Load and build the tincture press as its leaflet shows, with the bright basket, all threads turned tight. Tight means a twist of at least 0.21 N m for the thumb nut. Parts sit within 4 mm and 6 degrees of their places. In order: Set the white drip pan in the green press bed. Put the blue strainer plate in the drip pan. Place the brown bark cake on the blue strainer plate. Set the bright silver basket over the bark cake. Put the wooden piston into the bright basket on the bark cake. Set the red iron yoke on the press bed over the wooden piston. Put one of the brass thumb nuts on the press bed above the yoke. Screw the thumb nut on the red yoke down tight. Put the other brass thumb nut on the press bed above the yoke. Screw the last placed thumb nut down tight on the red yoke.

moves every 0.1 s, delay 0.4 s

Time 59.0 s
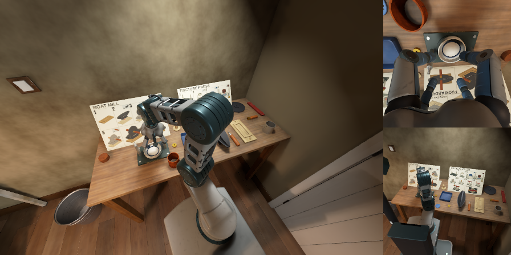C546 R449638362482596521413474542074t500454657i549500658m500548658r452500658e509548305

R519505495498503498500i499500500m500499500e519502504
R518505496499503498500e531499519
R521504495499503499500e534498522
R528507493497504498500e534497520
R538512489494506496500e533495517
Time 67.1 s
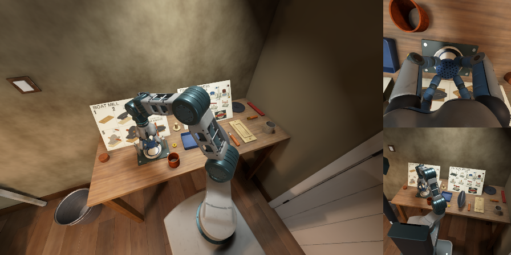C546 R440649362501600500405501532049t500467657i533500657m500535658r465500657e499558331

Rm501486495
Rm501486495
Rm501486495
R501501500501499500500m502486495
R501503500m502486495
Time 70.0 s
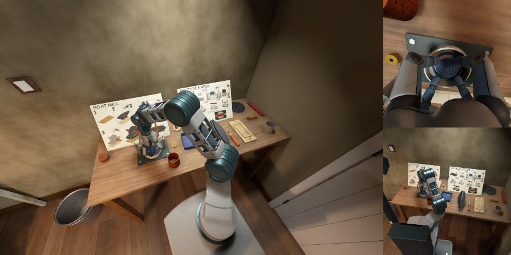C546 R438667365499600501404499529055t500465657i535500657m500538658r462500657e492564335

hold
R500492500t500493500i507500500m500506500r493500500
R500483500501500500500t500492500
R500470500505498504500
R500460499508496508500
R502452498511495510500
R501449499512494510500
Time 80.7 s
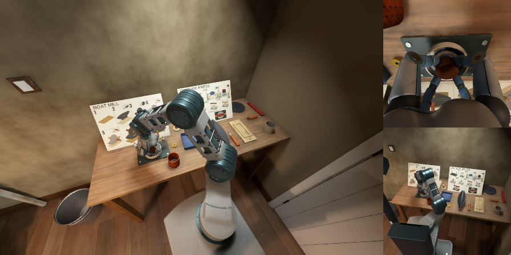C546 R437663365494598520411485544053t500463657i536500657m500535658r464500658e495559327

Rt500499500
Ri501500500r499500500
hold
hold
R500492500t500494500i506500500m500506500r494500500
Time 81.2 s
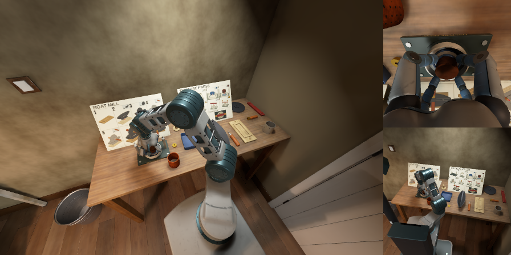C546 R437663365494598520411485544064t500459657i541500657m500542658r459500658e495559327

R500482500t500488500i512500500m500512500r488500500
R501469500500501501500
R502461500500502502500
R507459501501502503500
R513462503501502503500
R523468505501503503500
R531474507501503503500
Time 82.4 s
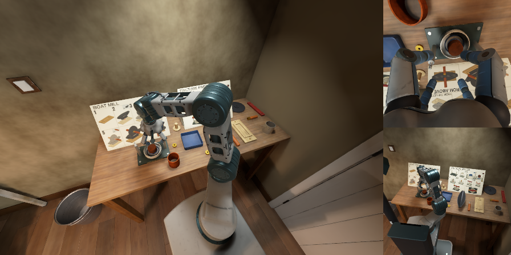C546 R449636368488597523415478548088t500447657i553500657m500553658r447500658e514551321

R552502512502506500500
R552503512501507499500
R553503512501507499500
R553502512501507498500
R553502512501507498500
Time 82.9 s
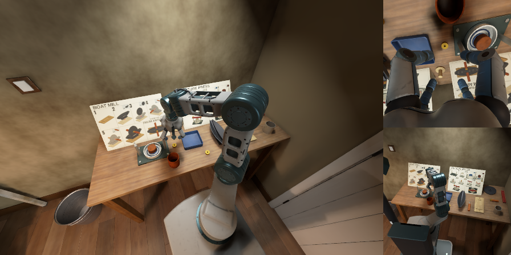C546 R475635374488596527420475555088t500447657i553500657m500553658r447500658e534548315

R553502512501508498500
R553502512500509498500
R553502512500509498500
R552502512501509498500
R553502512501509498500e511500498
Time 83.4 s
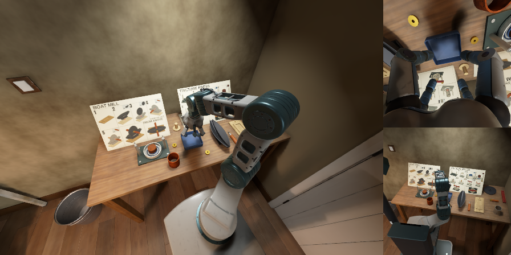C546 R503636380493595530428475564088t500447657i553500657m500553658r447500658e547548308

R553502512501509498500
R553502512501509498500
R552503512501509498500
R552502512501509498500
R553502512501509498500
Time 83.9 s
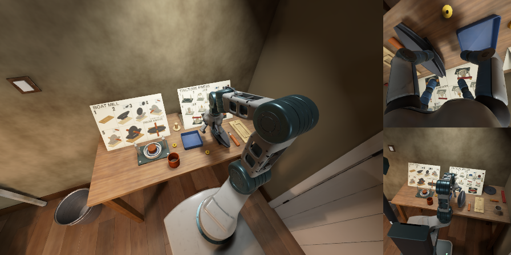C546 R532637387501595531438476575088t500447657i553500657m500553658r447500658e553548304

R553502512501508498500
R552502513501508498500
R553502512501508498500
R553502512501507498500
R553502512501507498500
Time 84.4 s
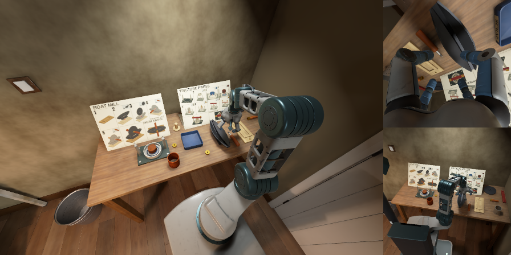C546 R560639393509595531450477584088t500447657i553500657m500553658r447500658e556548306

R552502512501507499500
R552502512501506499500e520510516
R553502512502505499500e522512516
R553502512502505499500e522513517
R553503513501505499500e522514518
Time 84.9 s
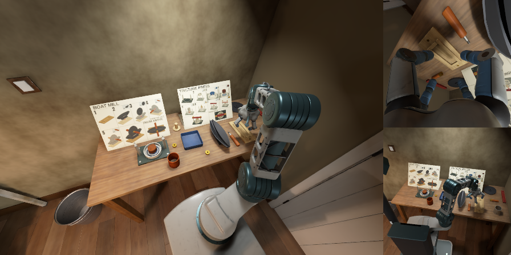C546 R589640400516594531462477589088t500447657i553500657m500553658r447500658e562551314

R553503512501505499500e524516518
R552505512502504500500
R549508511502503500500
R544511511502503500500
R532514508
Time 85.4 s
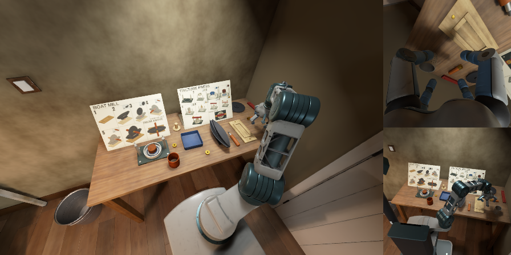C546 R618641406519593530470476592088t500447657i553500657m500553658r447500658e574557324

R519514505501501500500
R507509502501501500500
R501503501
hold
hold
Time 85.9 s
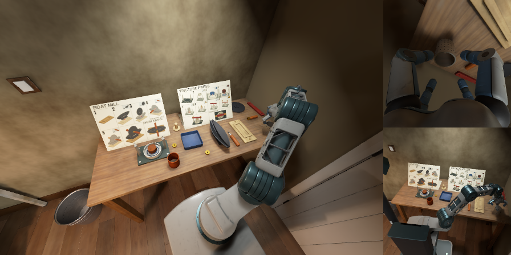C546 R640647411520593531475474593088t500447657i553500657m500553658r447500658e587568333

hold
R502504503
R504510505
R503519504500499500500
R501524501
R501523499
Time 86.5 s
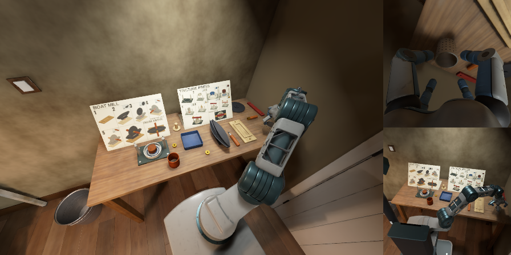C546 R641648412520593531476474593088t500447657i553500657m500553658r447500658e588570334

R500521499
R500515500
R500511500
R500506500
hold
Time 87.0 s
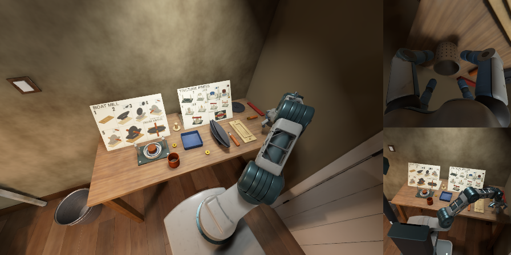C546 R642658413520593531475474593088t500447657i553500657m500553658r447500658e590574337

hold
hold
Rt500505500i495500500m500495500r505500500
hold
Rt500505500i495500500m500495500r505500500
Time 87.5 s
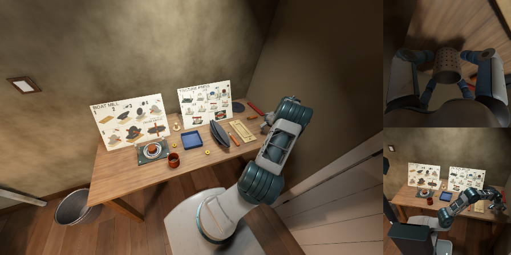C546 R642663413520593532475474593088t500447657i553500657m500553658r447500658e591575338

Rt500505500i495500500m500495500r505500500
Rt500504500i495500500m500494500r505500500
Rt500505500i495500500m500494500r505500500
Rt500504500i495500500m500494500r505500500
Rt500504500i495500500m500494500r505500500
Rt500504500i495500500m500500499r501500499
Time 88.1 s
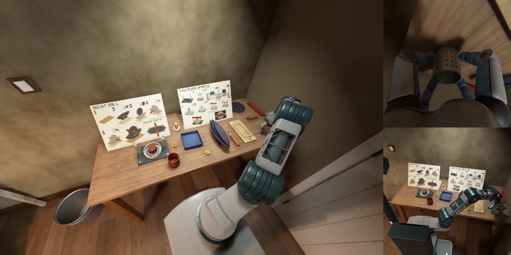C546 R642663413520593532475474593076t500453657i548500657m500548658r452500658e591575337

Rt500501500i497500500m500496499r504500499
Rt500505499i492500498m500489497r510500498
Rt500508497i486500495m500482495r516500495
R500496500t500510497i484500495m500482495r517500495
R500488500
R498478500
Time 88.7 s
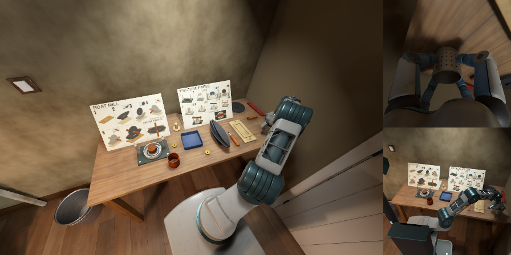C546 R642663413520593531475474593066t500458657i542500658m500543658r457500658e591575337

R495469499500498500500
R489465497500497500500
R482466495499497500500
R472470493499497500500e484481485
R463475492499497500500e481480482
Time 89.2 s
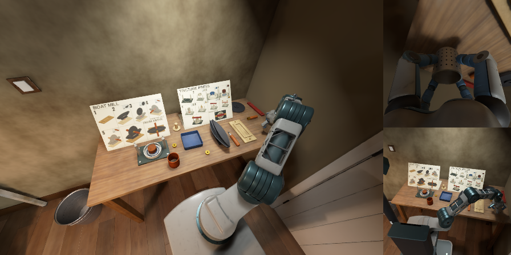C546 R642658413520593532475474593063t500459657i541500657m500541657r459500657e590574336

R457481489499496501500
R451487489499495501500
R448491488499495500500
R446493487499495500500
R446494487499494501500
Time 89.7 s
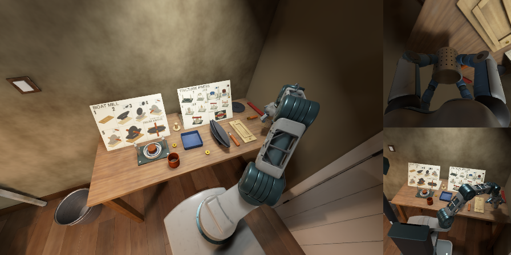C546 R630642410518593532470475592063t500459657i541500657m500541657r459500657e582563329

R446495488499494501500
R446494488498493501500
R445494488498493501500
R446494488499493501500
R446494487499492500500
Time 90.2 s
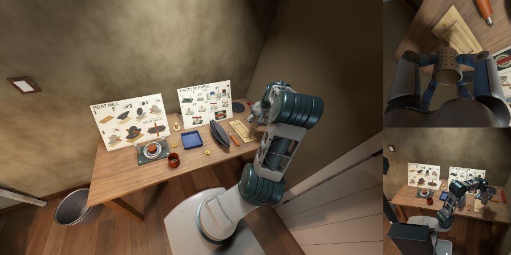C546 R603637404515593533462475589063t500459657i541500657m500541657r459500657e569553318

R446494487499491500500
R446494488499491501500
R447494488498492501500e494499489
R446494487498491501500
R446494487499491501500
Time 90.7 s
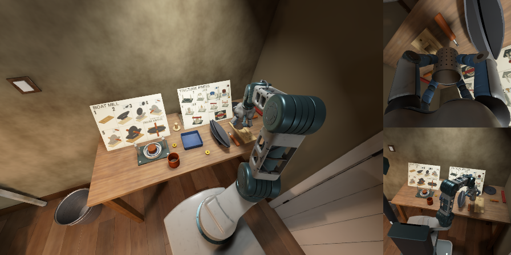C546 R574634397511594533450476584063t500459657i541500657m500541657r459500657e559549308

R446495488500491501500
R446495488500491500500
R446494487499490500500
R446494487499490501500
R447494488500491501500
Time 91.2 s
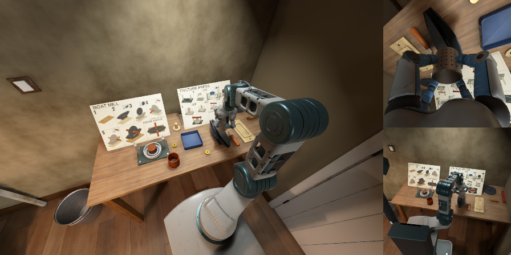C546 R545631390505594532438477575063t500459657i541500657m500541657r459500657e555548302

R447494488500492501500
R446494487500492500500
R446494487500492500500
R446495488500492501500
R446495488500492501500
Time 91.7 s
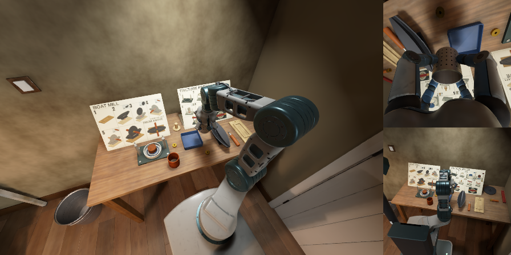C546 R516628383499594533426477563063t500459657i541500657m500541657r459500657e552548302

R446494487501493500500
R446494487501493500500
R446494487501494501500
R447495488501494501500
R447497488500494500500
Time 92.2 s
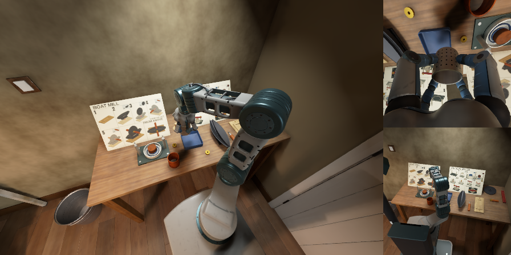C546 R487625377494594532418477552063t500459657i541500657m500541657r459500657e543548309

R450501488500495500500
R455507489501496501500
R463514491501497501500
R471522493501497500500
R479529496501497500500e482508505
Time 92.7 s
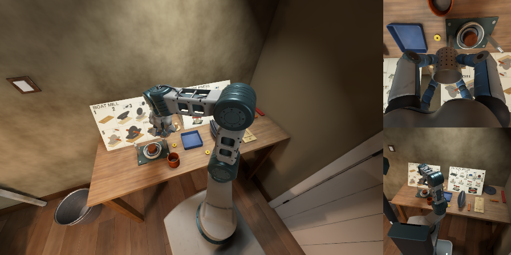C546 R458623370490594532412476542063t500459657i541500657m500541657r459500657e526548316

R487535497500497501500
R495535498500497501500
R498530499
R500520500
R501508500
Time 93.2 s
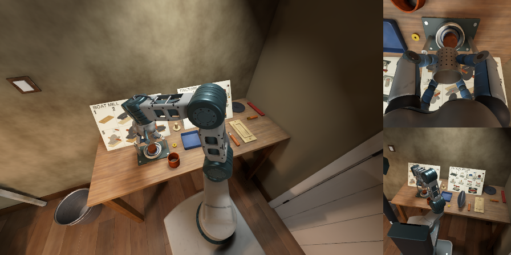C546 R440632366488594533410476536063t500459657i541500657m500541657r459500657e510550319

hold
hold
hold
R501501500
R501503499
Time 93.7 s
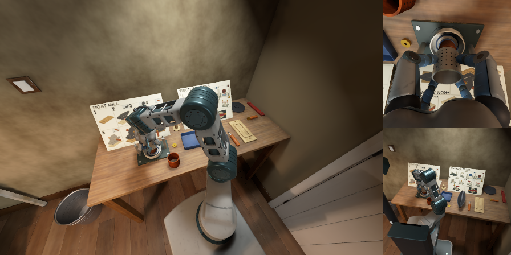C546 R438646365487594533409475534063t500459657i541500657m500541657r459500657e506553321

R502504499501500501500
R501505499
R500505500
R500505500
R500505500
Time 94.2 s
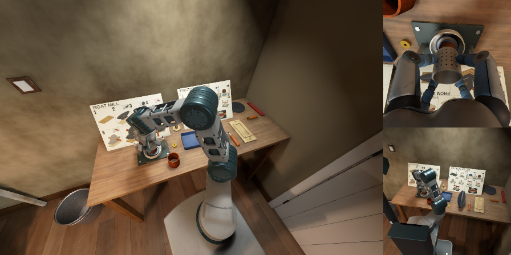C546 R438647365487594533409475534063t500459657i541500657m500541657r459500657e506553321

R501505500
R500505500
R500505500
R500505500
R500505500
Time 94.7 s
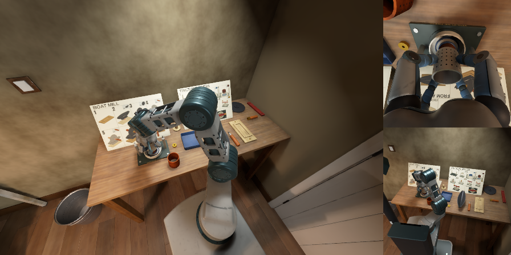C546 R438649365486593533409474534063t500459657i541500657m500541657r459500657e505553321

R500505500
R500505500
R500506500
R501506500
R501505500
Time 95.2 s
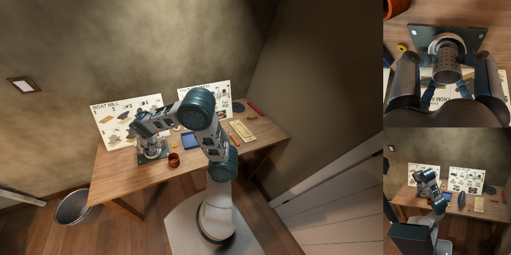C546 R438653365486593533409474534063t500459657i541500657m500541657r459500657e504554321

R500505500
R500505500
R500505500
R500505500
R500505500
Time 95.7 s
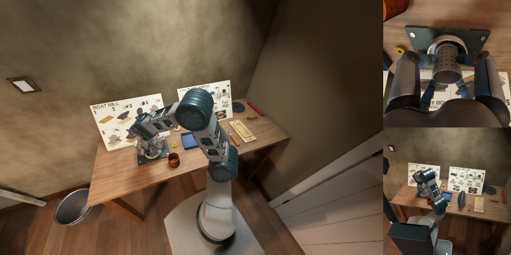C546 R438656365486593533409474534063t500459657i541500657m500541657r459500657e502555322

R500507500
R500499501i484500495m500484496r514500497
R500497501
hold
hold
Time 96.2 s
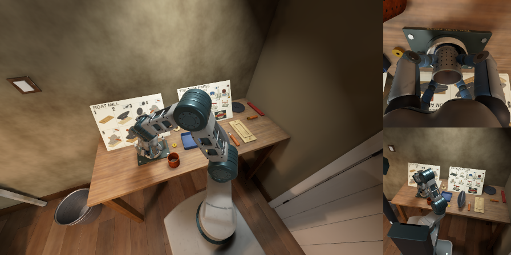C546 R438658365486593534409474534063t500459657i541500657m500541657r459500657e501556322

hold
hold
R501494500
R501489500
R500491500
hold
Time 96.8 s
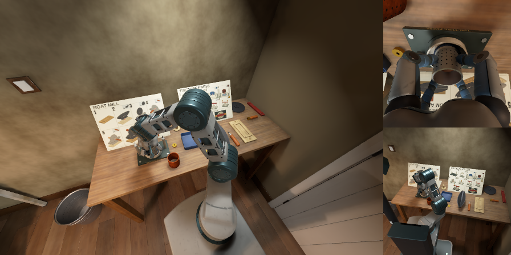C546 R438658365486593533409474534062t500460657i541500657m500541657r460500657e501556322

hold
hold
R501499499
R500497500
R500494500
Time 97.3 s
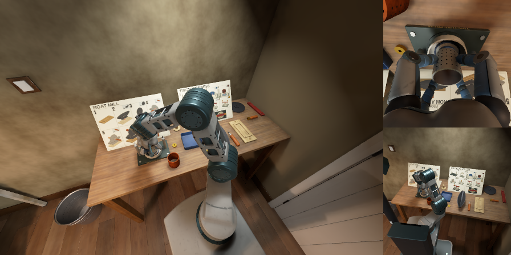C546 R438655365486593533409474534062t500460657i541500657m500541657r460500657e503555321

R500493500
R500494500
R500494500
R500494499
R500493499
R499493500
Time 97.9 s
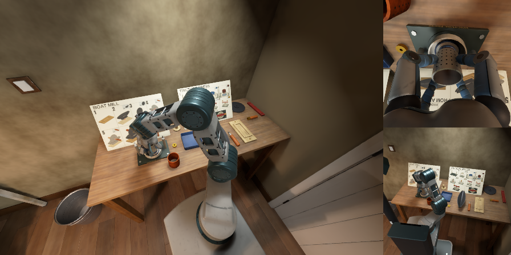C546 R438653365486593533409474534062t500460657i541500657m500541657r460500657e503554321

R499494500m501485496r514500496
R500494500m501485496
R500495500m501485496
R500499500m501485496
R500504500m501485496
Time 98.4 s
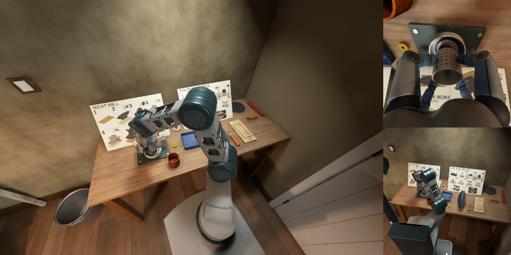C546 R438650365486593533409474534062t500460657i541500657m500541657r460500657e505553321

R500506500m501485496
R501505500m502485496
R501505500m502485496
R500505500m502485496
R500506500m502485496
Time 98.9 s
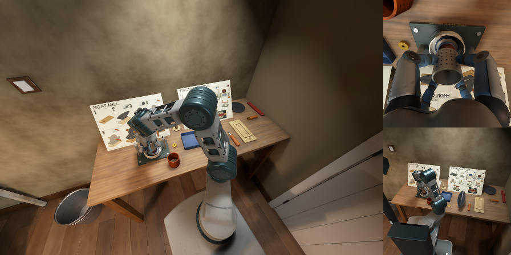C546 R438649365486593533409474534062t500460657i541500657m500541657r460500657e505553321

R500506500m502485496
R500505500m502485496
R500505500m502485496
R500505499m502485496
R501505499m502485496
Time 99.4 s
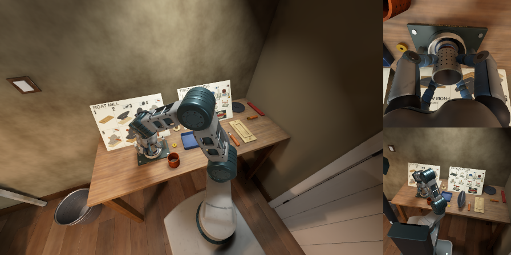C546 R438652365486593533409474534062t500460657i541500657m500541657r460500657e504554321

R500506500m502485496
R500506500m502485496
R500505500m502485496
R500505500m502485496
R500505500m502485496
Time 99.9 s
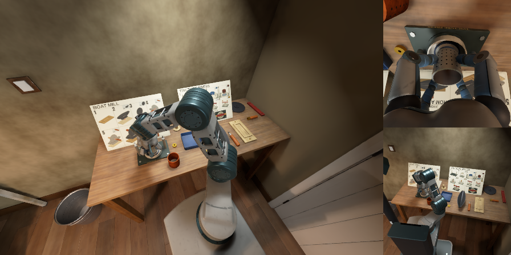C546 R438655365486593533409474534062t500460657i541500657m500541657r460500657e502555321

R500505500m502485496
R500500500m502485496
Rm502485496
Ri484499495m502485496r514499496
R500499500m502485496r514499496
